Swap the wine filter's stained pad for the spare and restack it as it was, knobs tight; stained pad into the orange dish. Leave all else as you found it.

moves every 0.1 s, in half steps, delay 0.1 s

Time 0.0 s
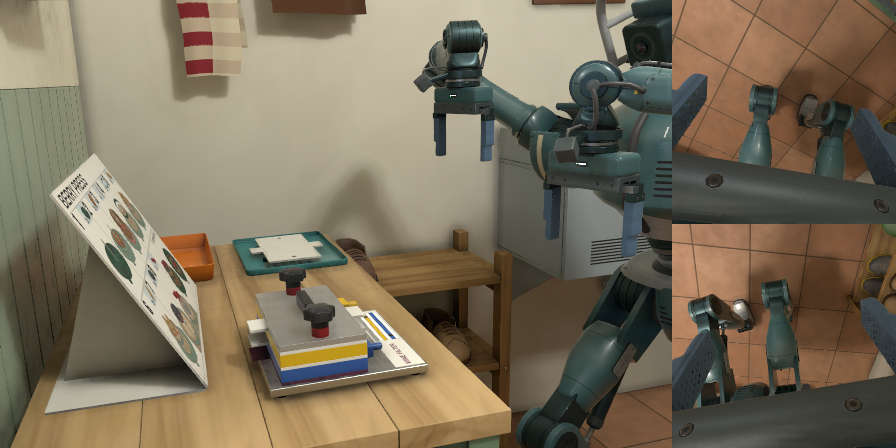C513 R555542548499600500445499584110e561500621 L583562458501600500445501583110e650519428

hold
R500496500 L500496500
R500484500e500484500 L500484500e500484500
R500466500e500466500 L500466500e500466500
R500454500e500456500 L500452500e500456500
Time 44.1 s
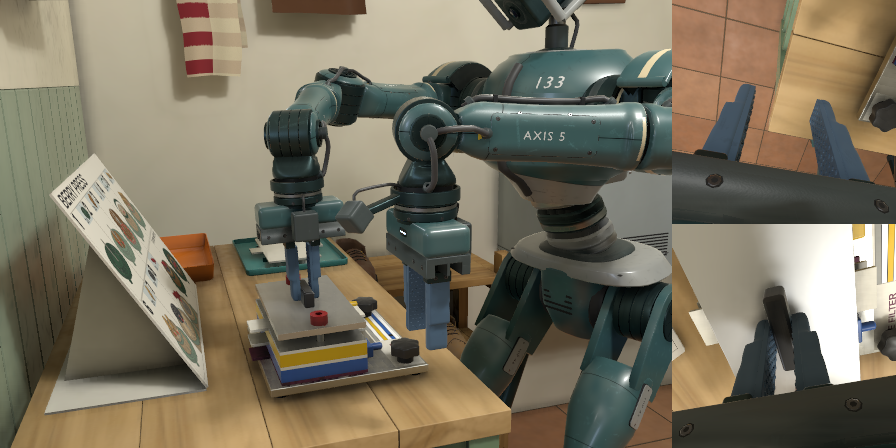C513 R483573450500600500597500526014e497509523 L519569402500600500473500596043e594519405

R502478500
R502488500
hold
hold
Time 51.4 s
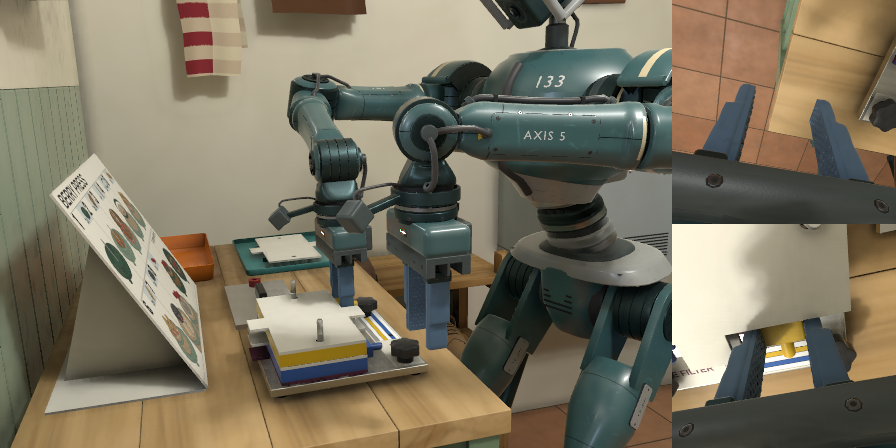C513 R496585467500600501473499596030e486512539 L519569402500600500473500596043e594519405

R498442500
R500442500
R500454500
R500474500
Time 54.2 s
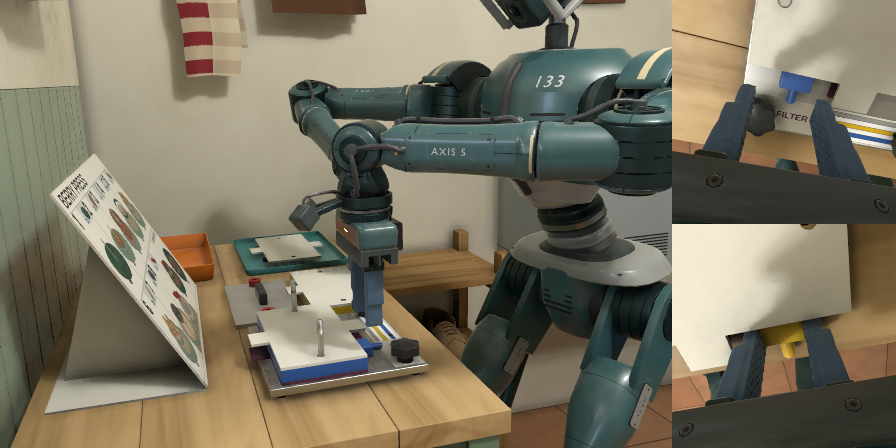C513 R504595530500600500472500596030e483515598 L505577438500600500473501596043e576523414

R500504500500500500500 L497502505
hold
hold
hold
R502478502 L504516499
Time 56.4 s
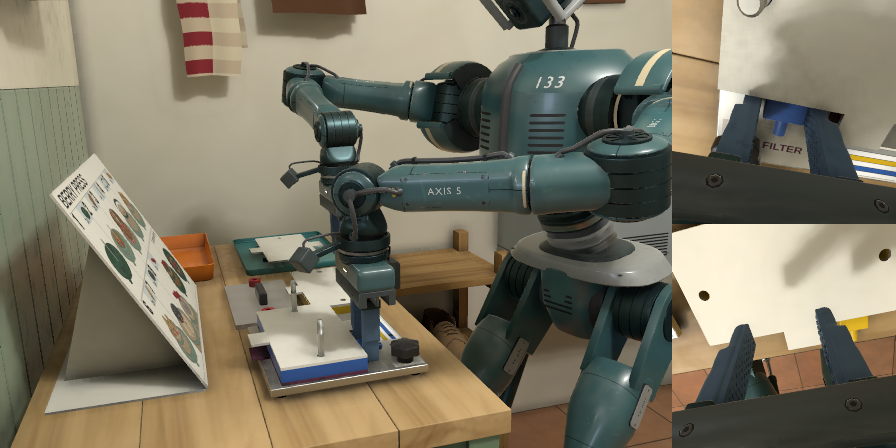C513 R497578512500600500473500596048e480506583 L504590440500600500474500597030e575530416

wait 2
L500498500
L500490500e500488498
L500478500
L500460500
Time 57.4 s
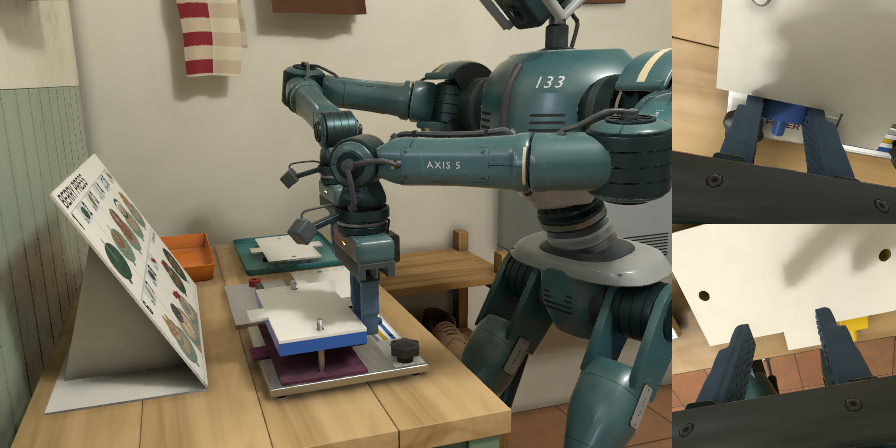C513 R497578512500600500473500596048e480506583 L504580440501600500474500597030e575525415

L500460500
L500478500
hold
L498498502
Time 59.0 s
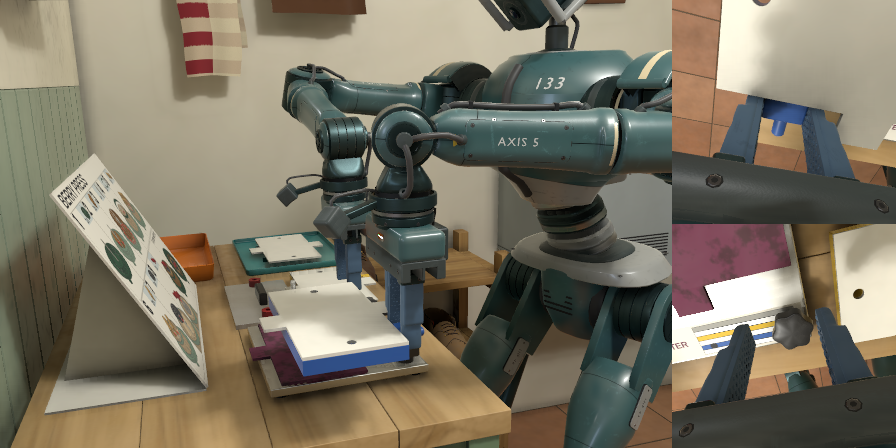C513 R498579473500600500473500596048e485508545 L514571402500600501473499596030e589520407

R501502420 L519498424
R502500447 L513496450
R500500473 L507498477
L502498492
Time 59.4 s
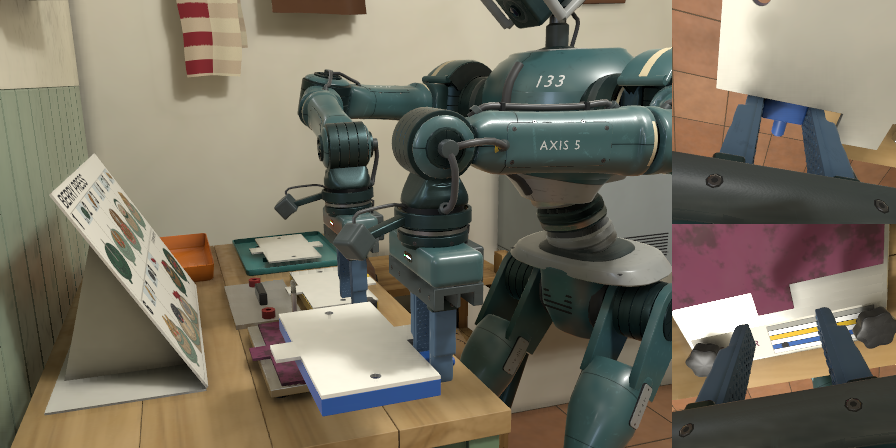C513 R499579455500600500473500596048e492511529 L519571386500600501473499596030e591519406

L498498500500500502500
hold
L500498502
R500500500
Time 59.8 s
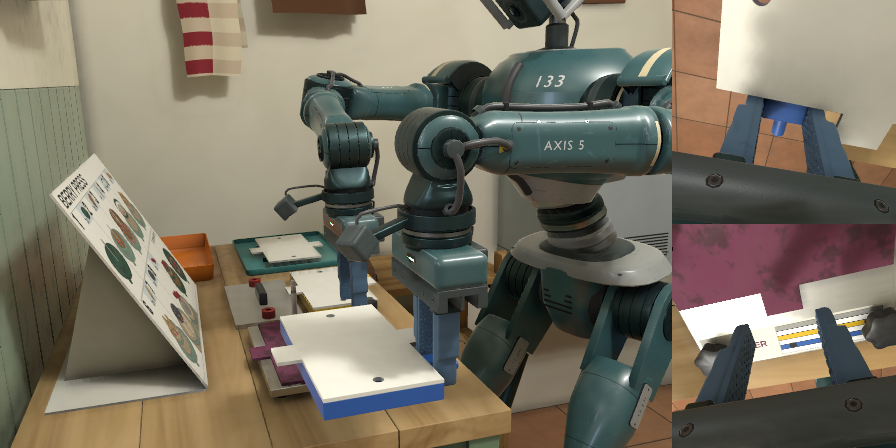C513 R499579454500600500473500596048e493511528 L519571385500600500473500596030e591519406

R500508500
R502524498
R504542499
R504550501
R500546500
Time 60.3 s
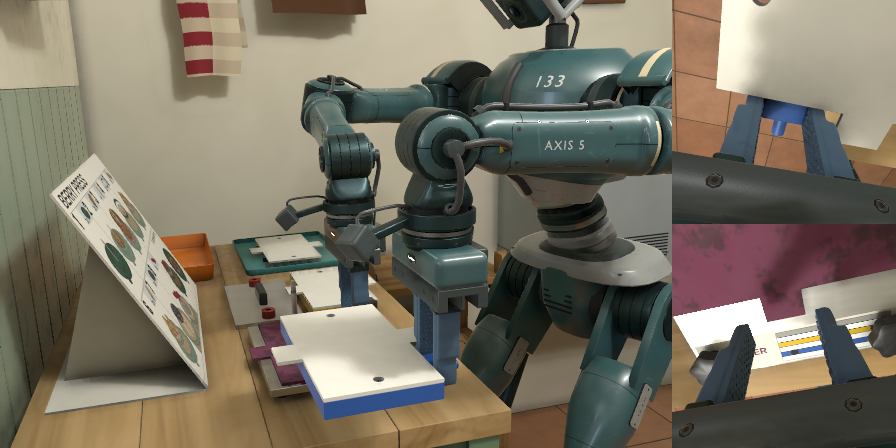C513 R500584454500600500473500596048e493514528 L519571385500600500473500596030e591519406

R500536500
R500520500
R500508500
hold
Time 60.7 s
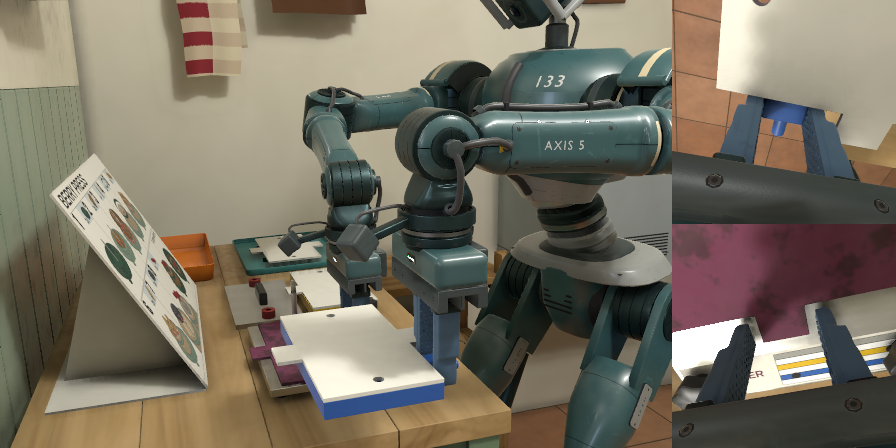C513 R500592454500600500473500596048e493518527 L519571385500600500473500596030e591519406

hold
hold
R498498500
R498498500500500500485
hold
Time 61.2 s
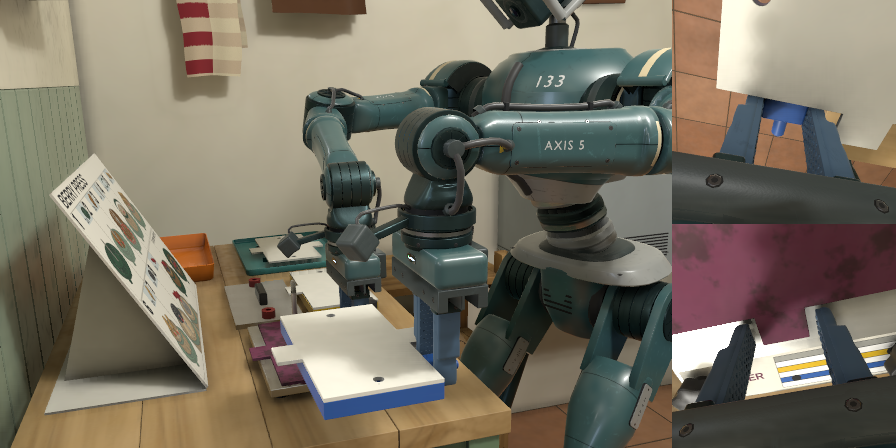C513 R499592454500600500473500596047e493518527 L519571385500600500473500596030e591519406

hold
hold
R500498500
R500488500
R500476500
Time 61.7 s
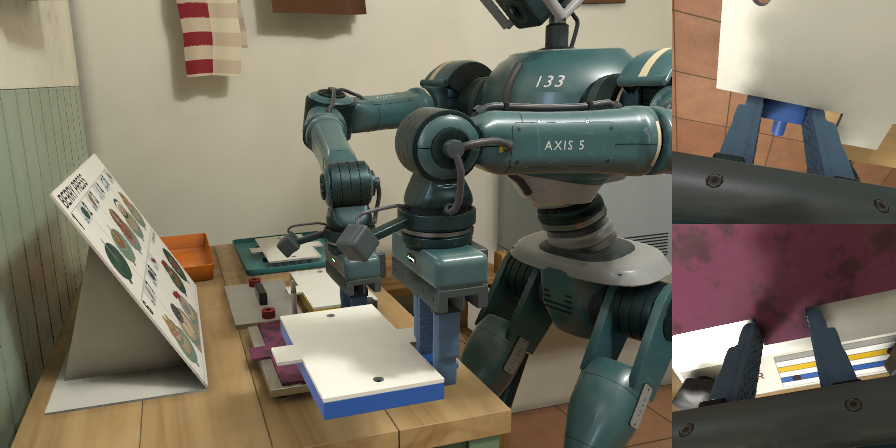C513 R499592454500600500473500596035e493518527 L519571385500600500473500596030e591519406

R500460502
R500446502
R500438500
R502438500
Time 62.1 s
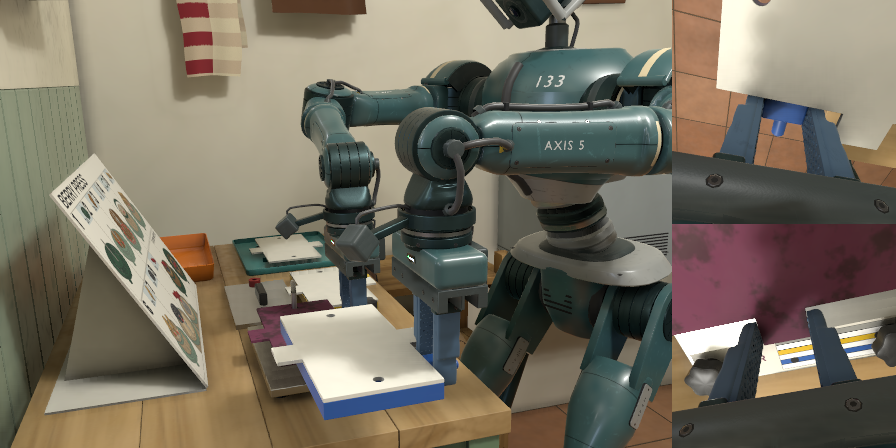C513 R499584454500600500473500596035e493514528 L519571385500600500473500596030e591519406

R500448502
R500458500
R500478500
R500494500
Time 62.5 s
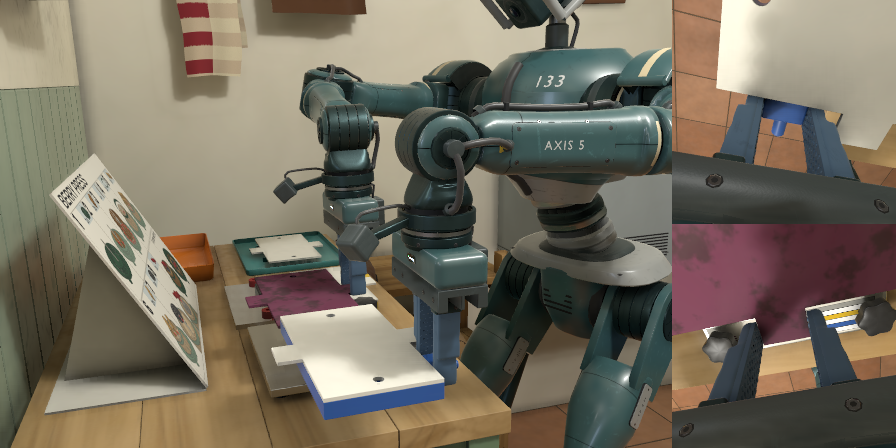C513 R499572454500600500473500596035e493508529 L519571385500600500473500596030e591519406

hold
R500500500
R499500504
R495498521e490488518
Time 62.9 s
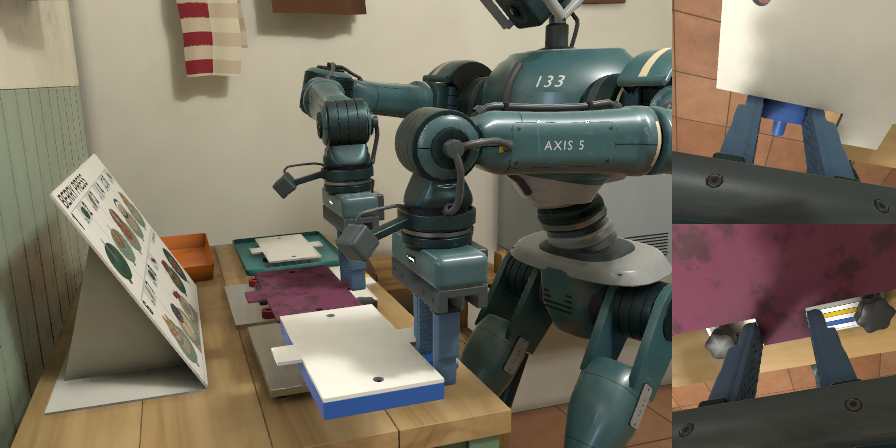C513 R499572454500600500473500596035e493508529 L519571385500600500473500596030e591519406

R488498542
R483498568
R476500591500502500500
R469500610
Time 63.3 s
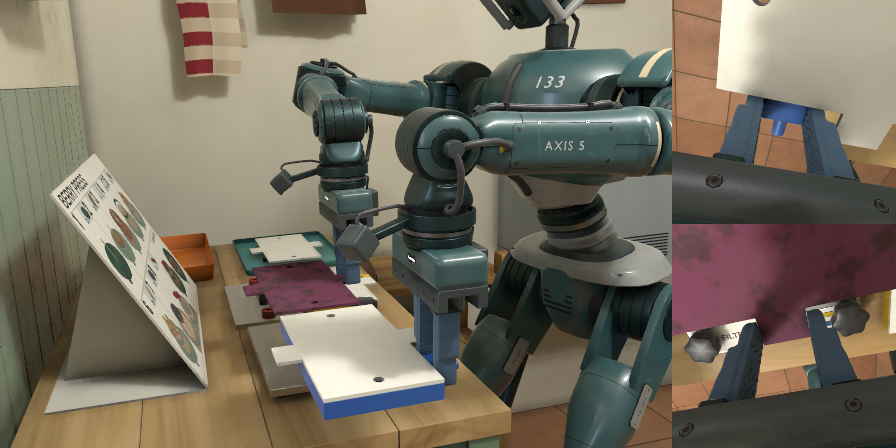C513 R497571462500600500473500596035e489506537 L519571385500600500473500596030e591519406

R467500620
R469500622502502500500
R469498622e485490620
R467498622500502500500
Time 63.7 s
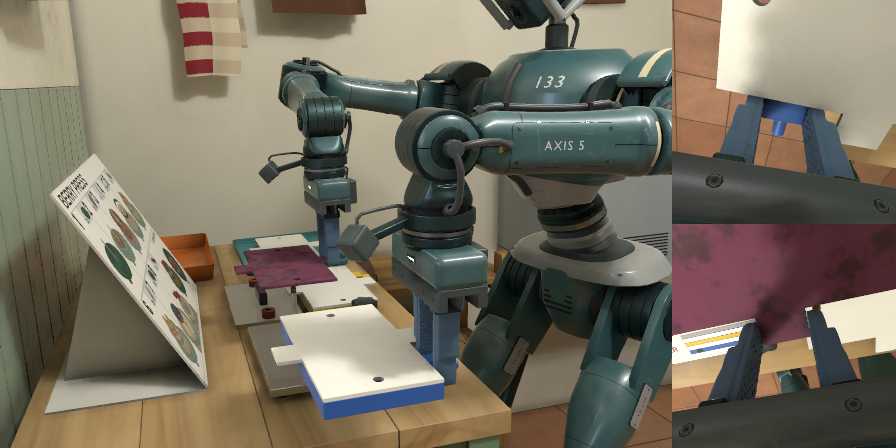C513 R490572487500600499475500597035e481505561 L519571385500600500473500596030e591519406

R466500624500502500500
R466500626502504500500
R468500624
R467500622e535514617
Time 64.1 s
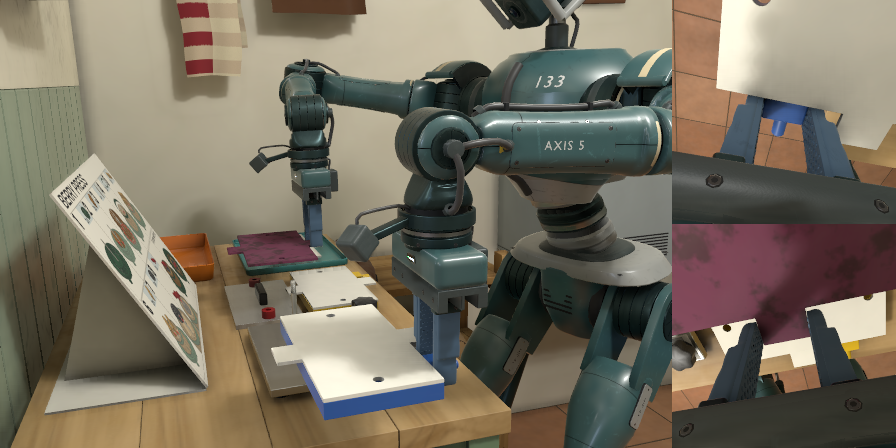C513 R483571514500600499477501597035e481505588 L519571385500600500473500596030e591519406

R467500622500502500500e546516613
R466500624
R465500621502502500500
R454502615502502500500
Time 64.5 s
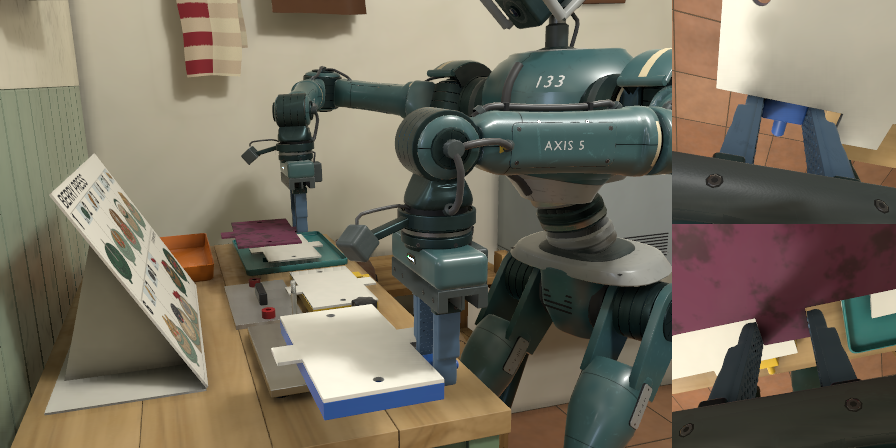C513 R476571540500600499478501598035e491510614 L519571385500600500473500596030e591519406

R439504607500502500500
R418508590500502500500
R400510572502502500500
R385514546502502500500
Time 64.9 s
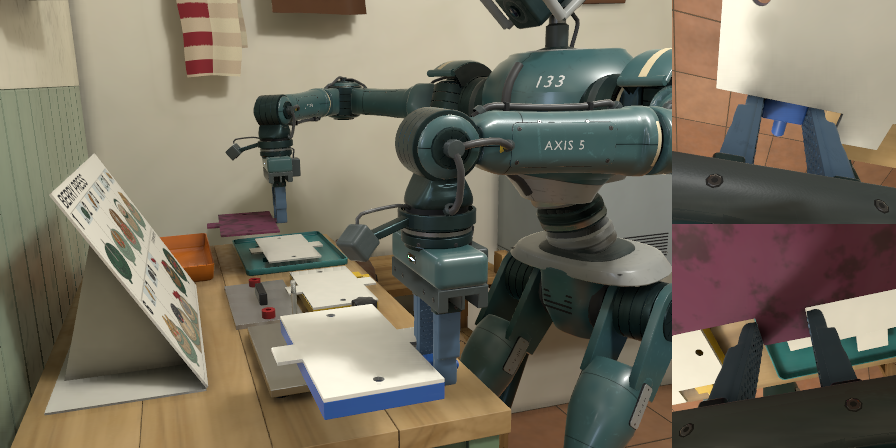C513 R463572563500600499479501598035e502515628 L519571385500600500473500596030e591519406

R378516524e458482452
R373518508500502502500
R375516499500504502500
R384518495
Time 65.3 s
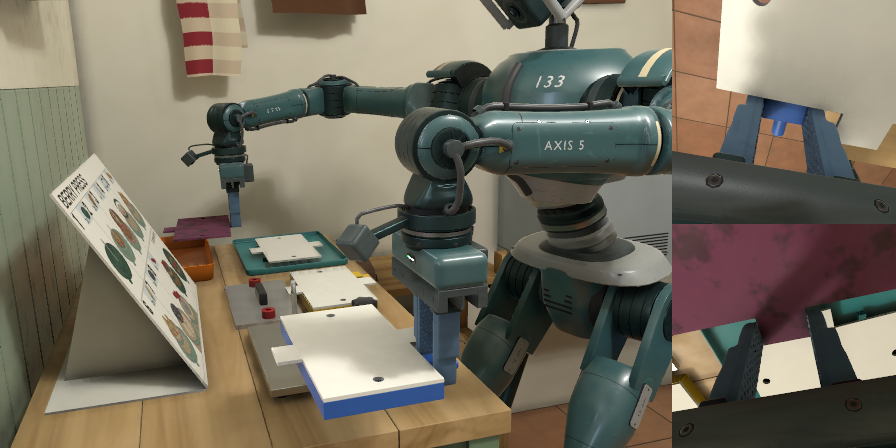C513 R438576570501600500481501598035e494513620 L519571385500600500473500596030e591519406

R401518494
R433522495
R464524496
R484518496
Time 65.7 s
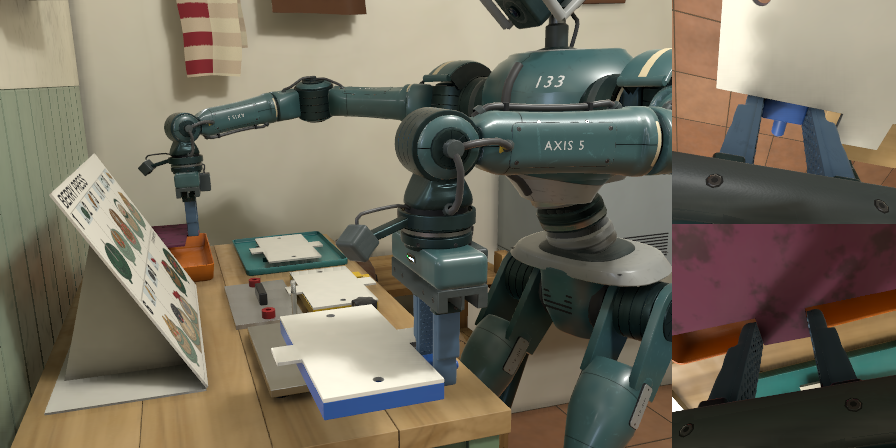C513 R419579571501600500482500598035e485514603 L519571385500600500473500596030e591519406

R495506495
R499500496500502502500
hold
hold
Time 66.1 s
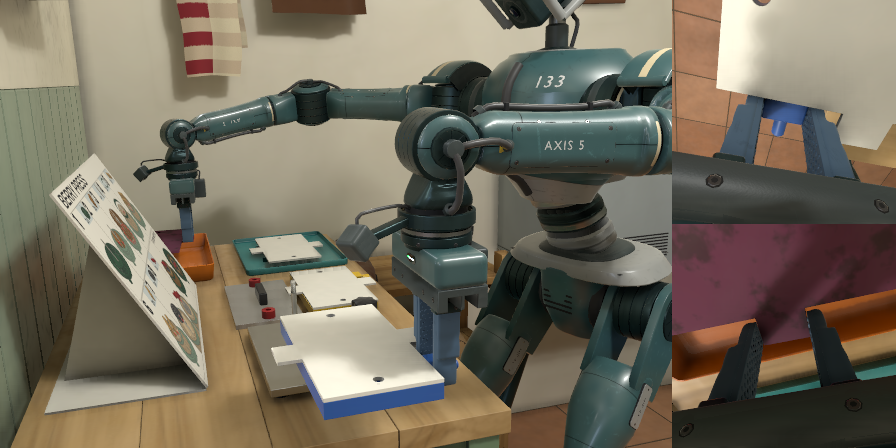C513 R416582570500600500482500598035e484515601 L519571385500600500473500596030e591519406

R509508504
R519520506500498500500
R515538505
R503550503
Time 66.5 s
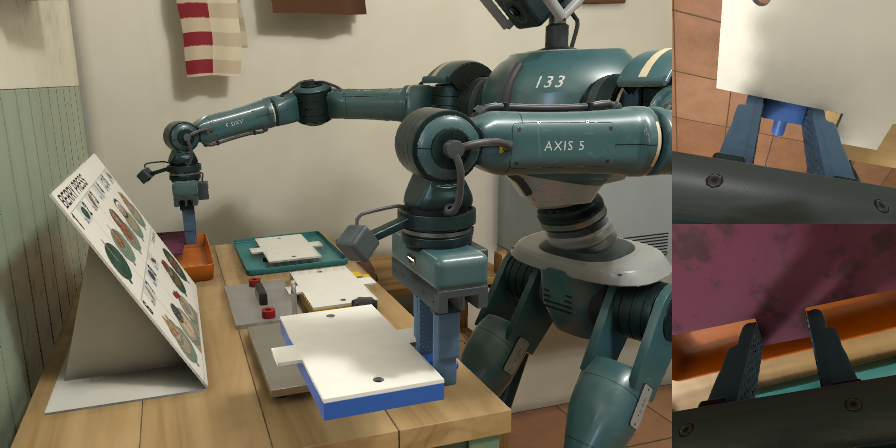C513 R418584571500600500482500598035e485515603 L519571385500600500473500596030e591519406

R500546500
R500534500
R500518500
R500510500500500500512
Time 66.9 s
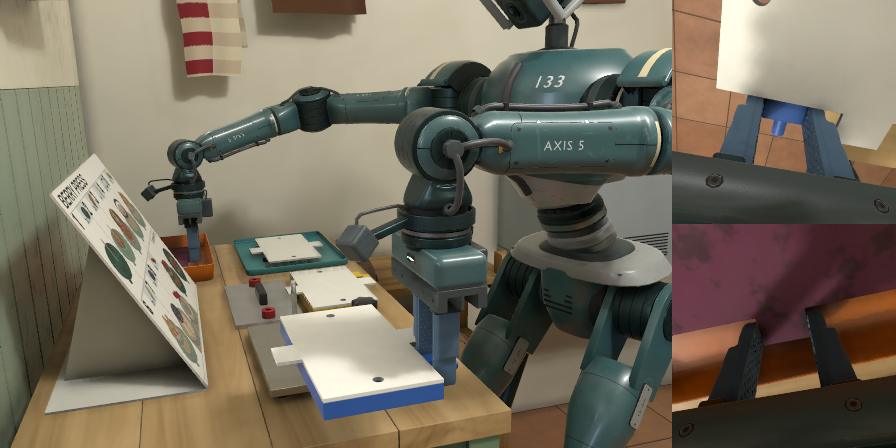C513 R419593571500600500482500598035e484519602 L519571385500600500473500596030e591519406

hold
hold
R500500500
hold
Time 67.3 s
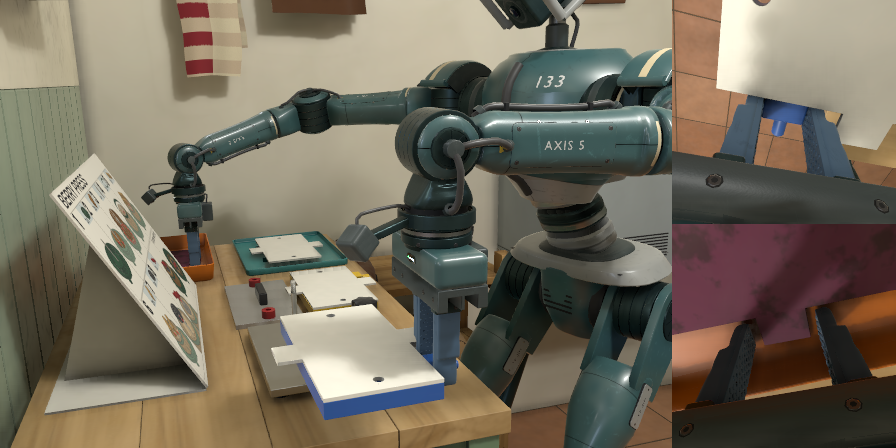C513 R419595571500600500482500598047e484519602 L519571385500600500473500596030e591519406

hold
R500478500
R502454500
R513432505e515464526
R533426509e523464544
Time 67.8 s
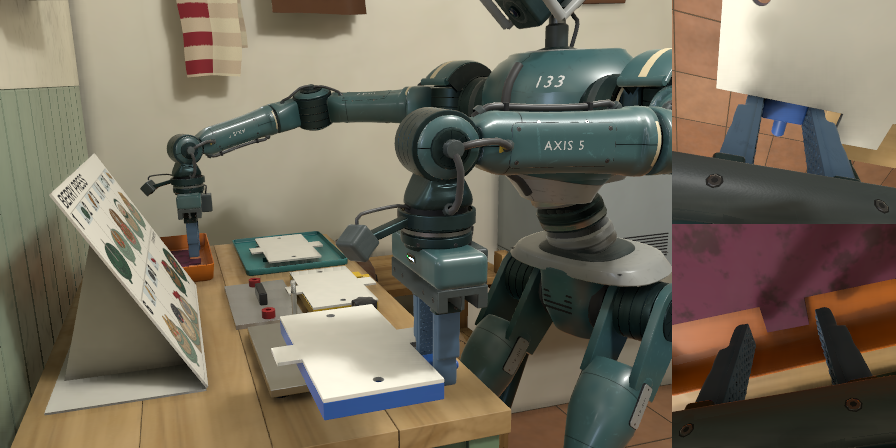C513 R419590571500600500481500598047e485518603 L519571385500600500473500596030e591519406

R564448518500498500500
R588478526500496500500
R600496531500494500500
R604500529
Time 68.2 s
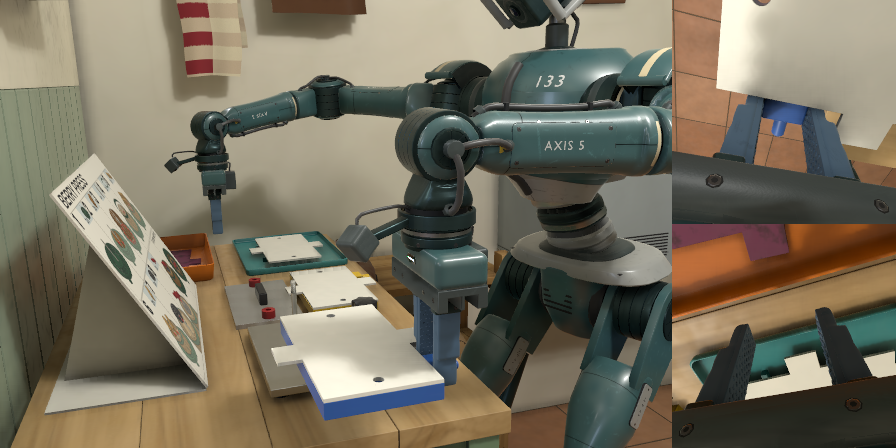C513 R434579575500600500480500598047e493513617 L519571385500600500473500596030e591519406

R606502528500496498500
R606502528500494498500
R604500529500494498500
R604502529500496498500
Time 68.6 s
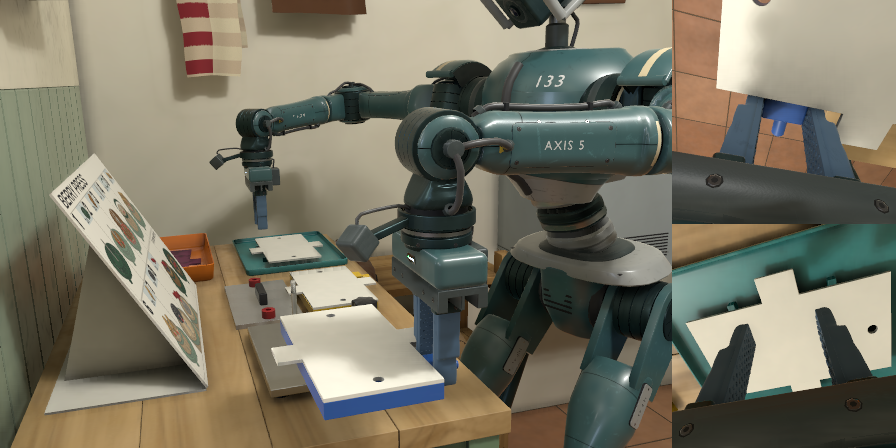C513 R454579580499600500476500597047e507518633 L519571385500600500473500596030e591519406

R600502529500496498500e578532544
R592502527500496498500e574534535
R571502520
R548502513500498498500
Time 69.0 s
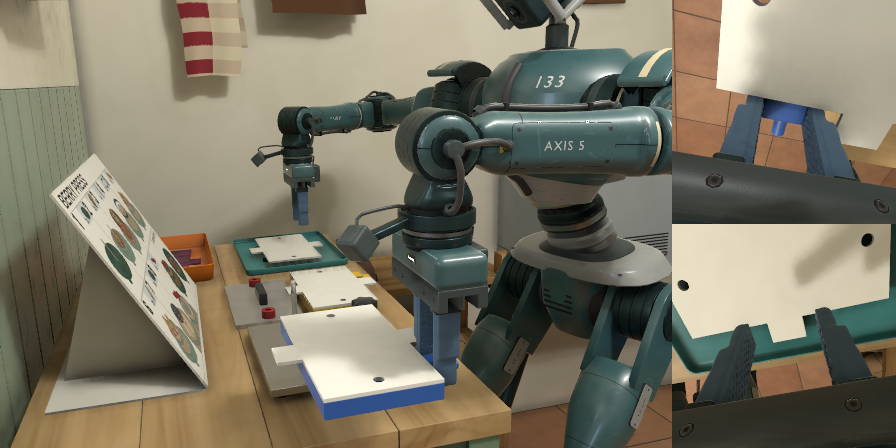C513 R477579587500600500473500596047e524525643 L519571385500600500473500596030e591519406

R525502508
R507500504
hold
hold
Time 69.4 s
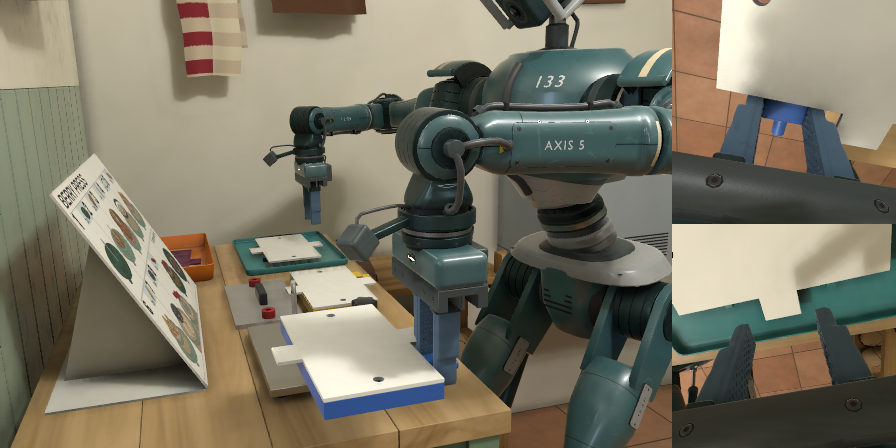C513 R481579588500600500473500596047e530526645 L519571385500600500473500596030e591519406

R508516500
R513534499
R511546498
R502550498
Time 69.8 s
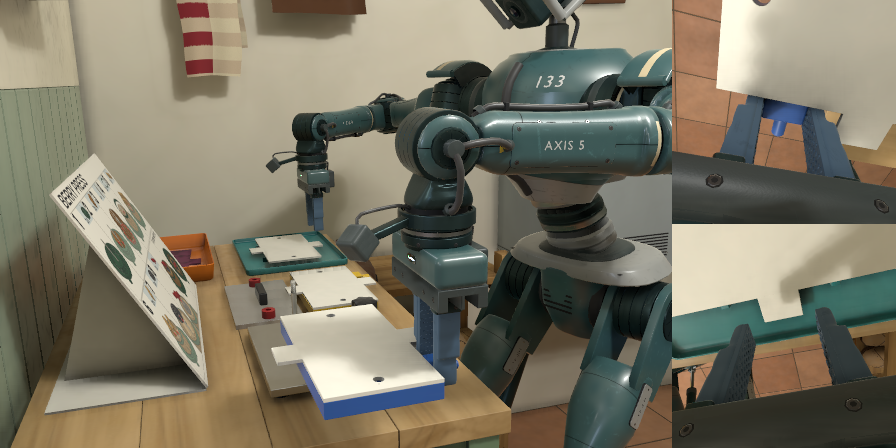C513 R483584588501600500473500596047e530526646 L519571385500600500473500596030e591519406

R498542500
R496528499
R496514499
hold
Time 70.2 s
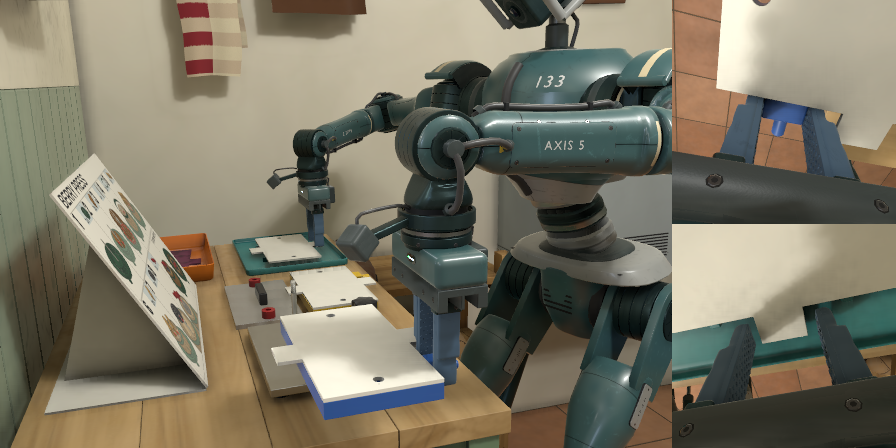C513 R483592588501600500472500596047e529525645 L519571385500600500473500596030e591519406

hold
R500500500500500500485
hold
hold
hold
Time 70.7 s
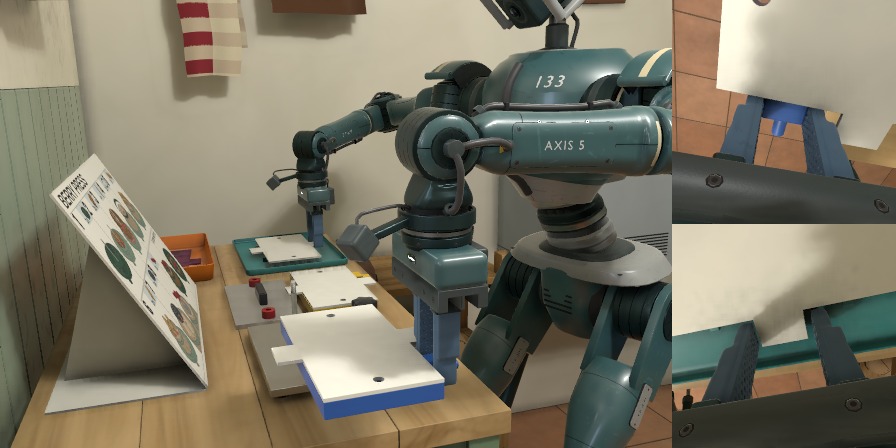C513 R482592588501600500472500596037e529525645 L519571385500600500473500596030e591519406

hold
hold
R500484500e507508504
R500466498e506510501
R503448488e495504497
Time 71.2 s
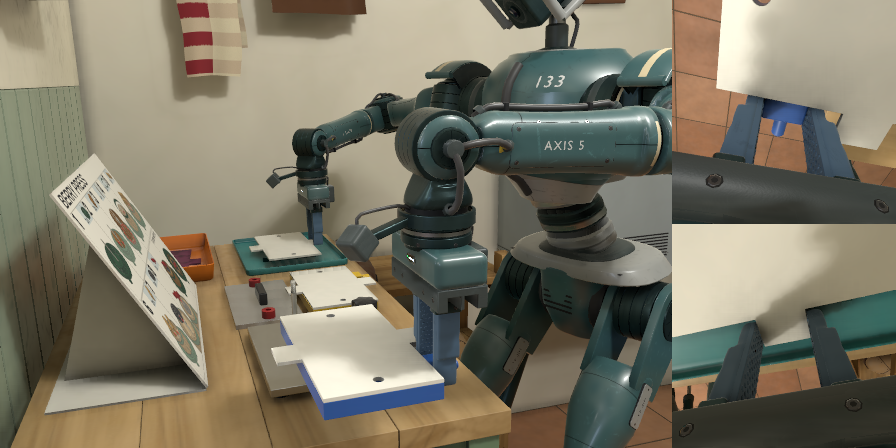C513 R482590587501600500473500596035e529525645 L519571385500600500473500596030e591519406

R505440468
R509452432
R512470400
R514482384
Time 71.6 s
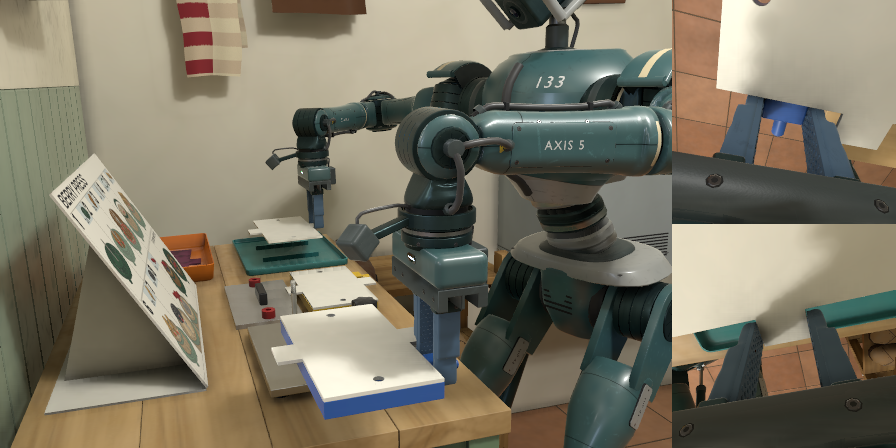C513 R484579577500600500473500596035e524524643 L519571385500600500473500596030e591519406

R515484380
R517482379e399454412
R517482381e407448401
R515482380500502500500e415452387
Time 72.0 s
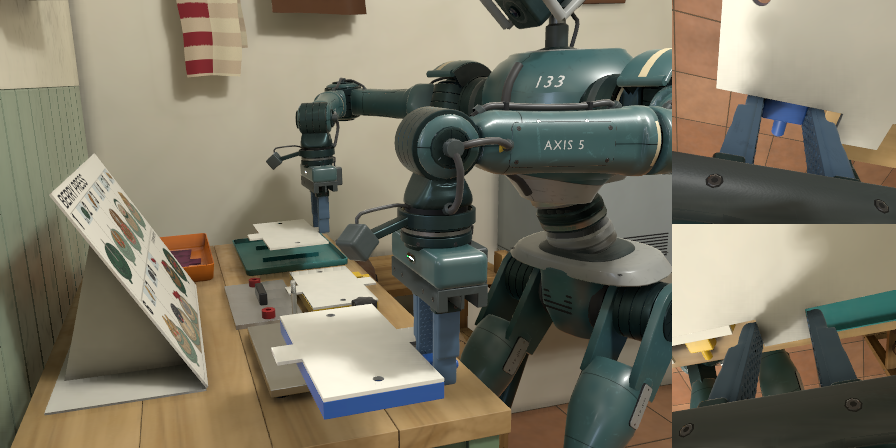C513 R487576551500600500473500596035e501516628 L519571385500600500473500596030e591519406

R515482380
R515482378
R515484378498500500500
R515486378
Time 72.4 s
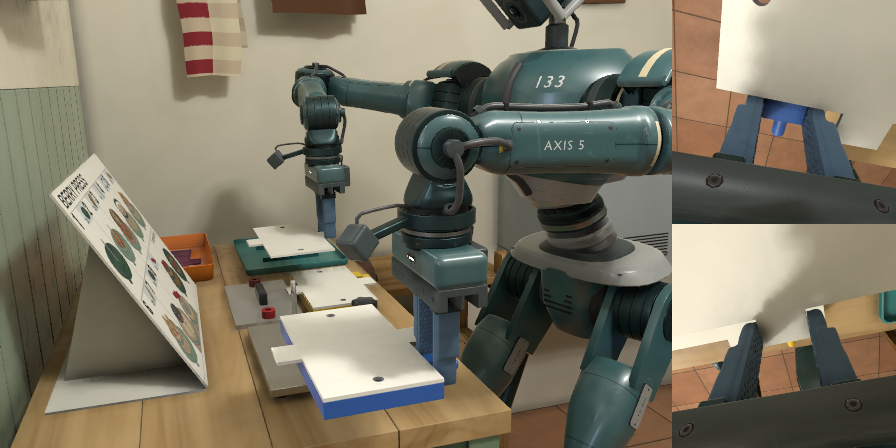C513 R490572525500600501474499596035e485507602 L519571385500600500473500596030e591519406

R515490378e479478376
R515494380
R515496378
R515498378498500500500
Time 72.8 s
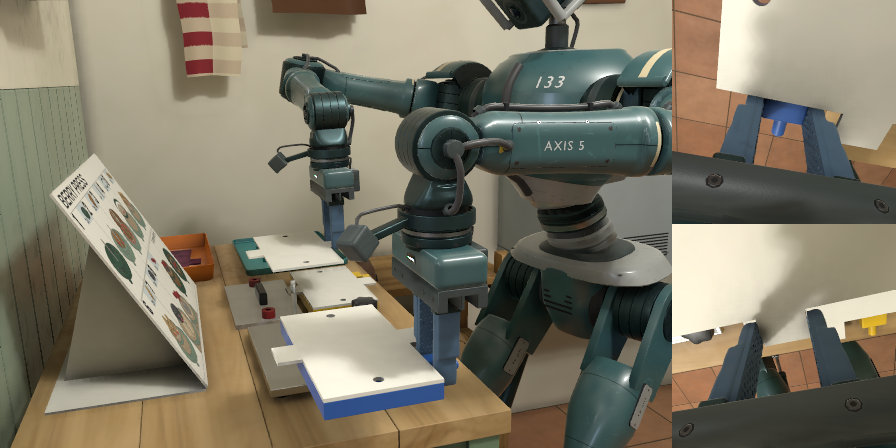C513 R494570499501600501474499596035e480502575 L519571385500600500473500596030e591519406

R515498380
R515500380
R513500378e536508385
R511500388e542508395
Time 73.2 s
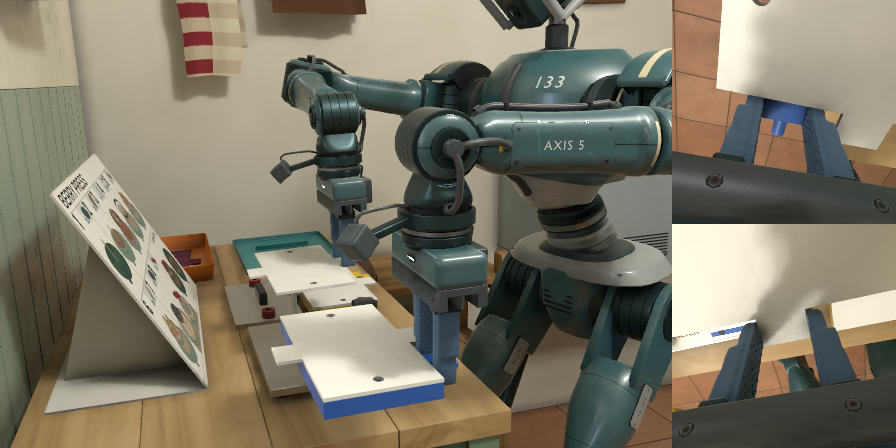C513 R497570473501600501474500597035e484504549 L519571385500600500473500596030e591519406

R509500404498502502500e542512411
R507510434e532516438
R502516464e520512466
R497512487
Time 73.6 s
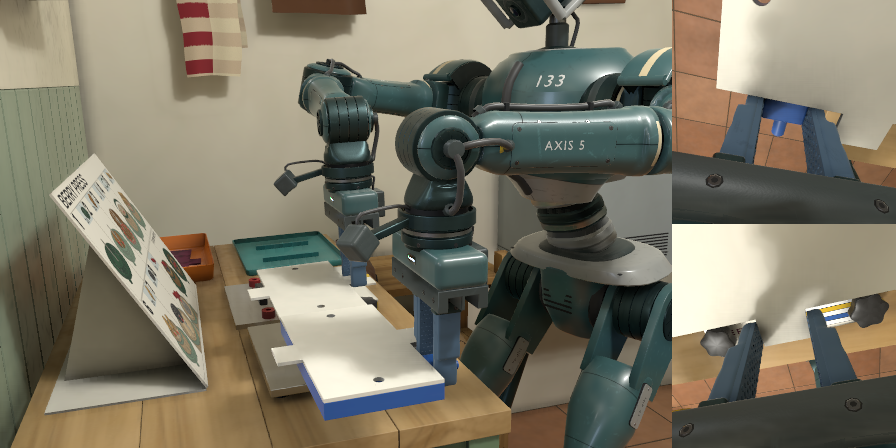C513 R500571456501600500475500597035e492506530 L519571385500600500473500596030e591519406

R497504497500500500500
hold
hold
R500502502
R500506502
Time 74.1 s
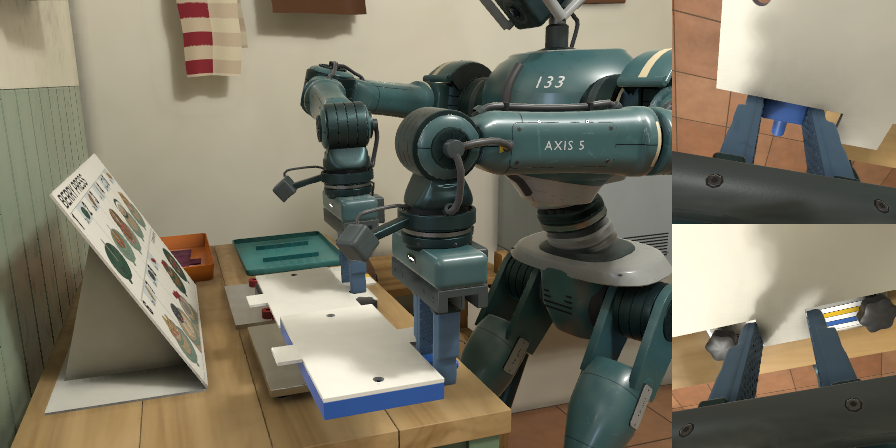C513 R500573454501600500475500597035e494508528 L519571385500600500473500596030e591519406

R500512500
R500514500
R500510500
hold
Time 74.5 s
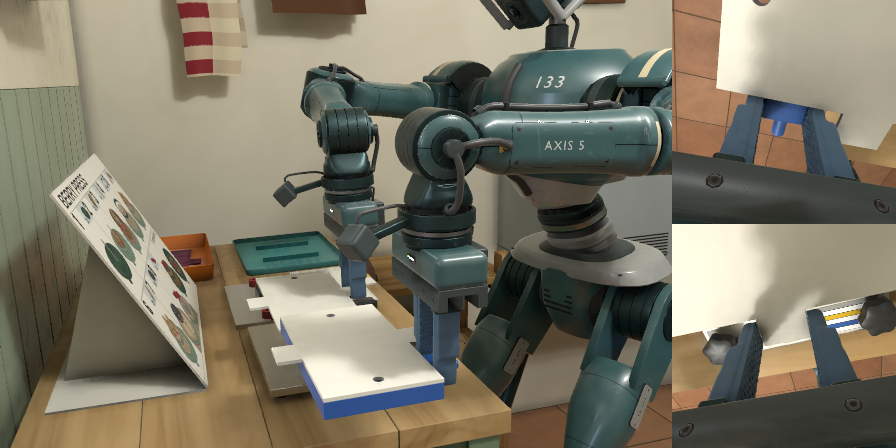C513 R500574454501600500475500597036e494509528 L519571385500600500473500596030e591519406

hold
hold
R500494500
R500488500
R498490500
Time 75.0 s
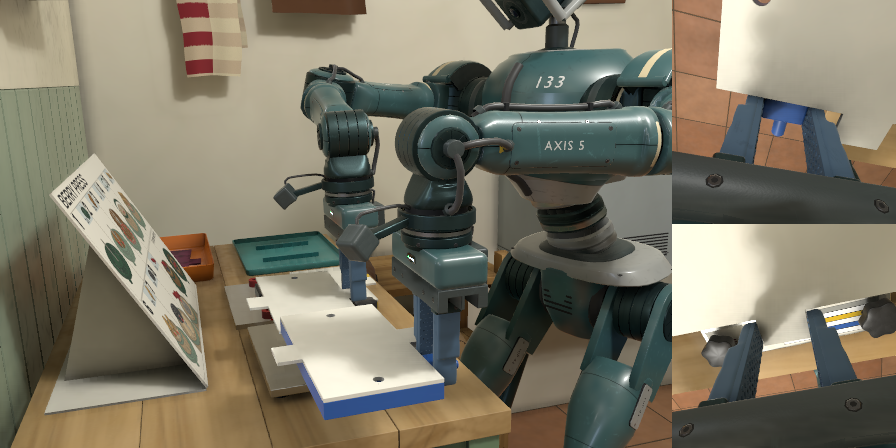C513 R500575454501600500475500597035e493509528 L519571385500600500473500596030e591519406

R496496499
R496506499
R498512500
hold
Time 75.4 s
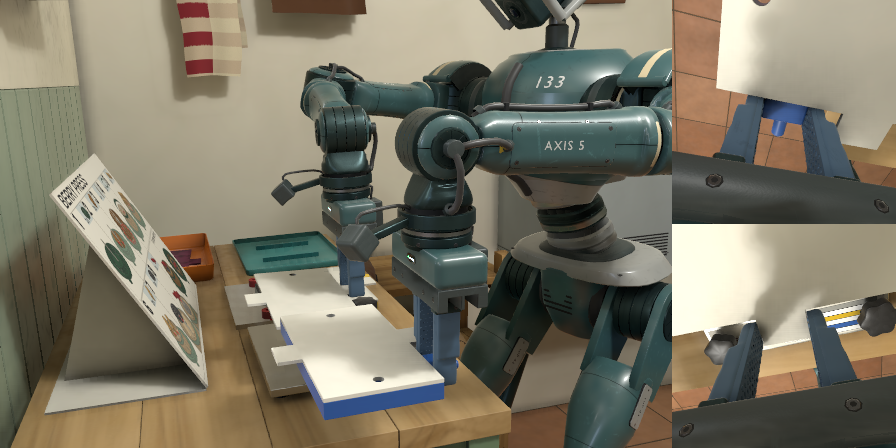C513 R499574454501600500475500597036e494508528 L519571385500600500473500596030e591519406

hold
hold
R500504502
R502506502
hold
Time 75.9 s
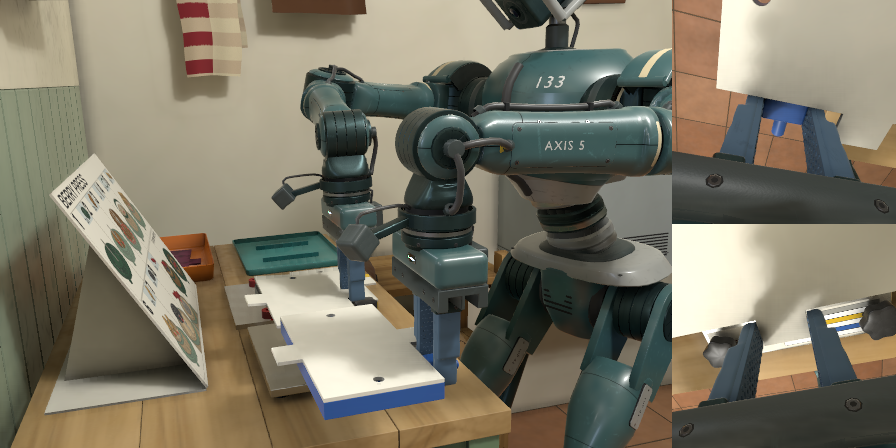C513 R499575454501600500474500597036e493509528 L519571385500600500473500596030e591519406

hold
hold
hold
R500508498
R500518500
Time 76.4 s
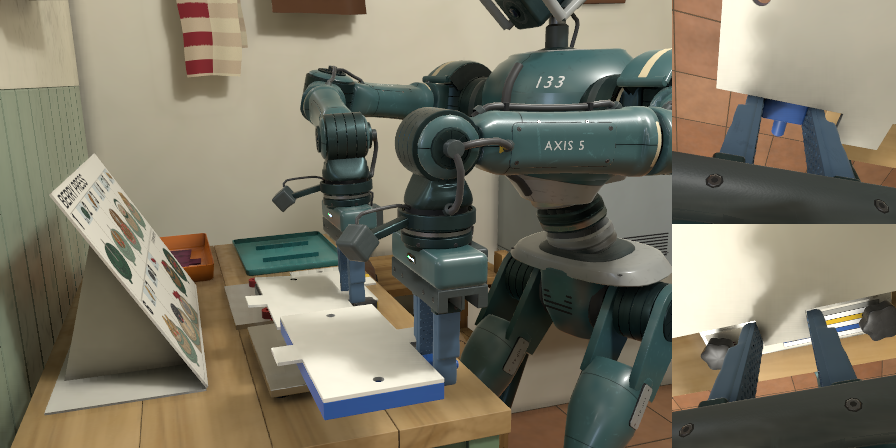C513 R499576454501600500475500597035e493509528 L519571385500600500473500596030e591519406

R500520500
R500512500
hold
R500502500
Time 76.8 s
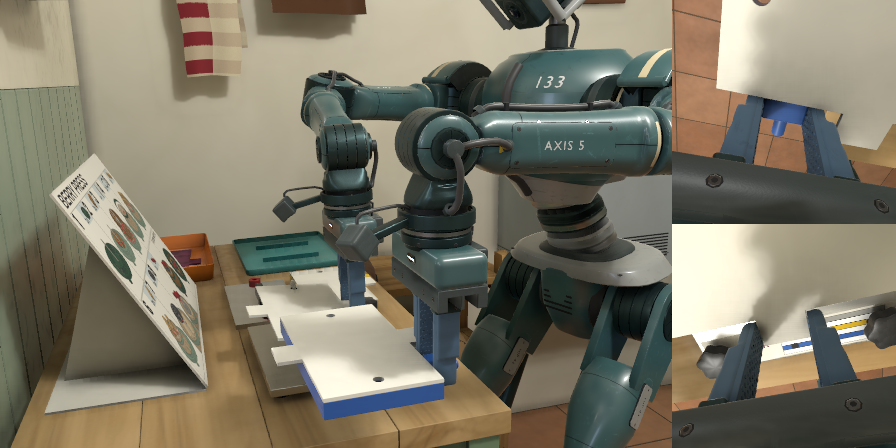C513 R499580454501600500474500597035e493511528 L519571385500600500473500596030e591519406

hold
hold
R500518500
R500538500
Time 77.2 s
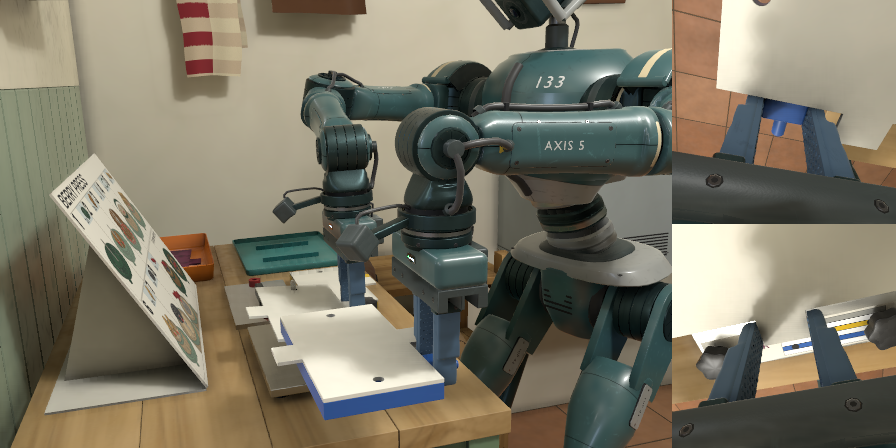C513 R499580454501600500474500597036e493511528 L519571385500600500473500596030e591519406

R500550500
R502548500
R502536500
R502524500500502500511
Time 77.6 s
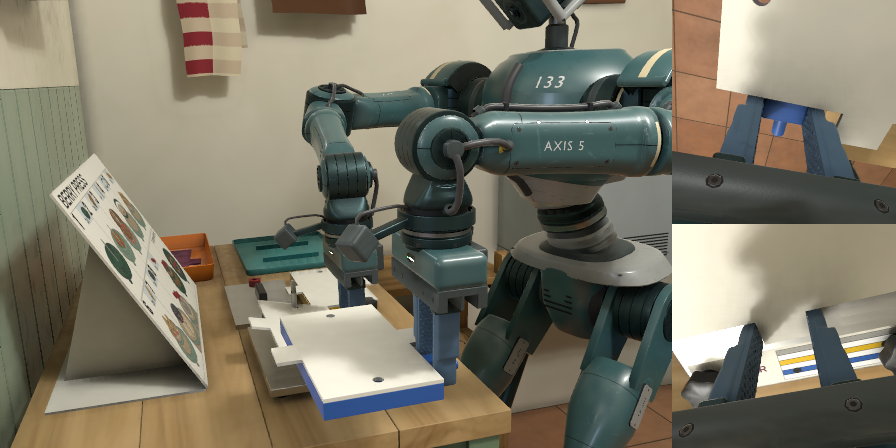C513 R499590454500600500474500597036e494516527 L519571385500600500473500596030e591519406

R502512500
hold
hold
hold
